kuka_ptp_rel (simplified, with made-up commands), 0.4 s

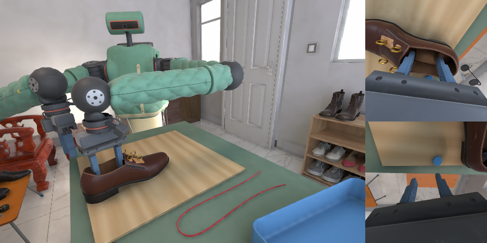R joints 75 34 -69 104 78 -100 -69, 777 -77 93, 6 6 -100, 70 70 9, 43. L joints 88 29 -89 89 -92 91 101, 856 65 67, -1 1 -100, 67 -74 -1, 52. Torso joints 548. Base. Camera 1297 260 344, -95 3 -32, 5 100 -5

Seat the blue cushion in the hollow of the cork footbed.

R: PTP_REL {A1 0.01, A2 -0.16, A3 -0.04, A4 -0.18, A5 -0.05, A6 0.01, A7 -0.02}
L: PTP_REL {A1 4.48, A2 0.60, A3 0.57, A4 0.43, A5 1.50, A6 6.10, A7 -4.19}
